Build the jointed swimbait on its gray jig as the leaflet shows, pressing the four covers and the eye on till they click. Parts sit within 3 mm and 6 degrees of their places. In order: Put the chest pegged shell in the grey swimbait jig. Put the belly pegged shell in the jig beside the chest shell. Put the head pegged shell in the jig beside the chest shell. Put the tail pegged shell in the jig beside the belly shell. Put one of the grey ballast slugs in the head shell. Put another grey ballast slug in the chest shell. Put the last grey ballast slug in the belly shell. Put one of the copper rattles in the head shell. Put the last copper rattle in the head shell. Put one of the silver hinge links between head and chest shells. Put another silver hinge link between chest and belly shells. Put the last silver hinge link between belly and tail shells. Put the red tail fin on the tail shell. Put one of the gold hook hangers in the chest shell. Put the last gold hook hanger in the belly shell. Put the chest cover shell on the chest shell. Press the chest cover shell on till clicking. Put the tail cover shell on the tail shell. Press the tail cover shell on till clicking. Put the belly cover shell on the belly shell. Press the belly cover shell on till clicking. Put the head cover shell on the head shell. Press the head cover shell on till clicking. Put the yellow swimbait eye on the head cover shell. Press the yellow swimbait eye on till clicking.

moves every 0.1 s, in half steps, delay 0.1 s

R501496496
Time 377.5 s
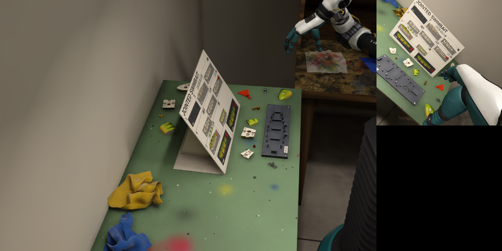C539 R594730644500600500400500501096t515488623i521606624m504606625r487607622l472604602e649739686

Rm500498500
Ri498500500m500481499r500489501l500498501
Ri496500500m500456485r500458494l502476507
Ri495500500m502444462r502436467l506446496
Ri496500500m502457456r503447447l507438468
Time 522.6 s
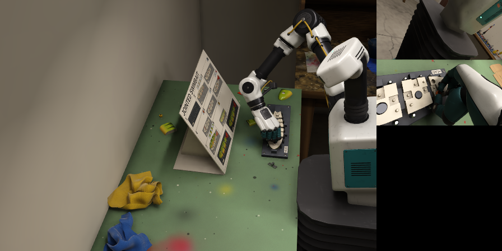C539 R560799597503600495554494416000t517534606i519556608m507543569r490541561l478540555e597704643

Rt500495501i499505500
Rt500495501
Rt500497500
hold
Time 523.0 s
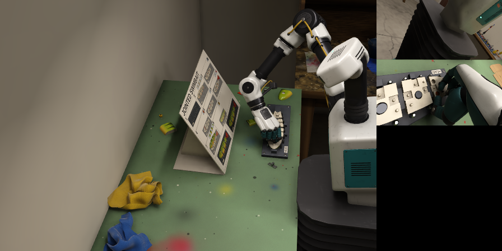C539 R560799597503600495554494416008t517529607i518560608m507543569r490541561l478540555e597704643

Ri500501500
R500494497
R501486496
R501474496t500501500i500502500m500500501r500500501l500500501
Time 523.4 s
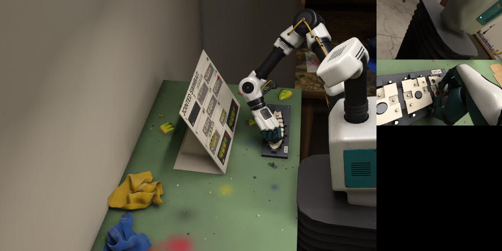C539 R560799597503600495554494416009t517529606i518562608m507543569r490541561l478540555e597704643

R500464497t500502500m500500503r500500502l500500502
R498458496m500500504r500499503l501499503
R497456494m499500504r500499503l501499503
R497466494r500500502
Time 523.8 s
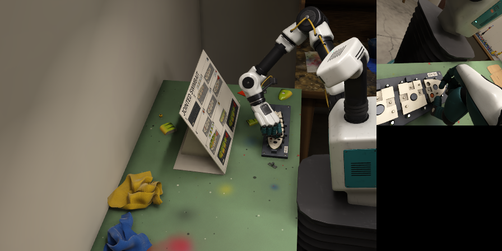C539 R560792597503600495554494416008t517531606i518563608m507543572r490541563l479540558e601701642

Rr500500502
R500494497l500500501
Rm500500501
Rt500498500i499502499
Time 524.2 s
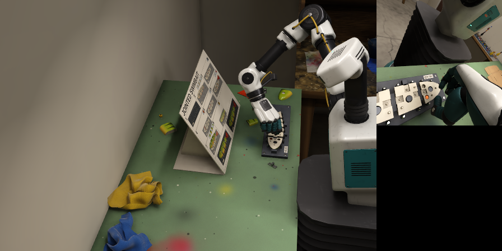C539 R559789597503600495554494416008t517531606i518564608m506543574r490540566l479539559e601700642

R495492511500510497500
R485486533498522493500i500501500
R475480559497536492500
R468474577498546490500
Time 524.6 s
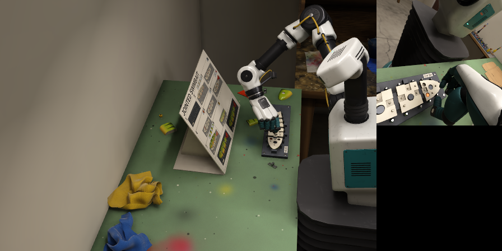C539 R557787601506600493545491411011t517529606i518565608m506543574r490540566l479539560e605704645

R470472587498552487500
R472474590498554487500
R475476593498554487500
R480478594495554487500
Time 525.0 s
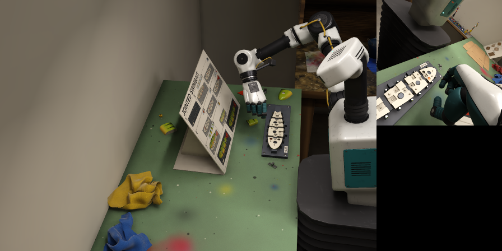C539 R551782620510599488508487401011t517529606i518565608m506543574r490540566l479539560e614714650

R481482595495554487500
R487486595497554489500
R490488595496556490500
R491492594494556492500
